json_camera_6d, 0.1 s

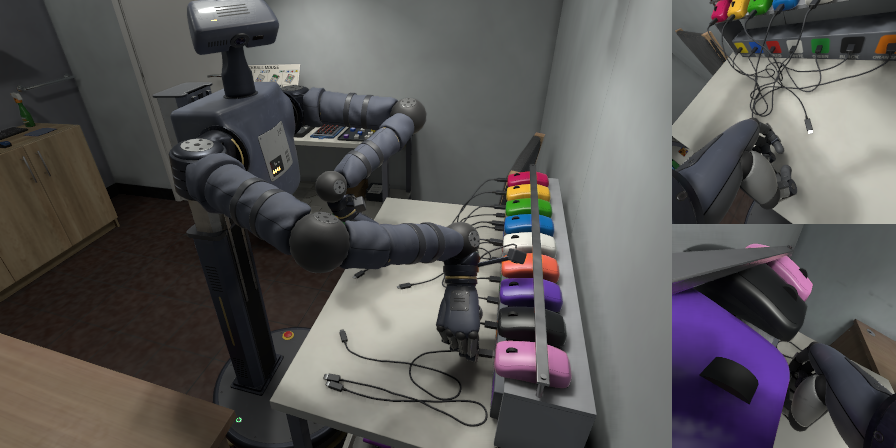R 265 252 785, 26 88 39, -39 47 -79, 0, tips 17 38 106, 19 51 108, 7 44 64, -10 43 56, -22 42 51. L 87 97 1024, -1 97 23, -89 9 -44, 10, tips 17 -30 107, 18 -65 108, 6 -44 74, -10 -40 66, -21 -39 59. Base. Camera 672, -8 -86 -51
{"right": {"position": [0.265, 0.252, 0.785], "rotation": [0.886, -0.054, -0.461, -0.386, 0.469, -0.795], "gripper": 0.000, "thumb": [0.017, 0.038, 0.106], "index": [0.019, 0.051, 0.108], "middle": [0.007, 0.044, 0.064], "ring": [-0.010, 0.043, 0.056], "little": [-0.022, 0.042, 0.051]}, "left": {"position": [0.087, 0.097, 1.024], "rotation": [0.449, 0.210, -0.868, -0.893, 0.092, -0.440], "gripper": 0.010, "thumb": [0.017, -0.030, 0.107], "index": [0.018, -0.065, 0.108], "middle": [0.006, -0.044, 0.074], "ring": [-0.010, -0.040, 0.066], "little": [-0.021, -0.039, 0.059]}, "base": [0.000, 0.000, 0.000]}

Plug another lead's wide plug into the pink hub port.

{"right": {"position": [0.267, 0.253, 0.784], "rotation": [0.885, -0.054, -0.462, -0.387, 0.469, -0.794], "gripper": 0.000, "thumb": [0.020, 0.055, 0.096], "index": [0.023, 0.034, 0.095], "middle": [0.007, 0.045, 0.063], "ring": [-0.010, 0.043, 0.056], "little": [-0.022, 0.042, 0.051]}, "left": {"position": [0.087, 0.097, 1.024], "rotation": [0.450, 0.211, -0.868, -0.893, 0.092, -0.440], "gripper": 0.010, "thumb": [0.017, -0.029, 0.107], "index": [0.017, -0.065, 0.108], "middle": [0.006, -0.044, 0.074], "ring": [-0.010, -0.040, 0.066], "little": [-0.021, -0.040, 0.059]}, "base": [0.000, 0.000, 0.000]}
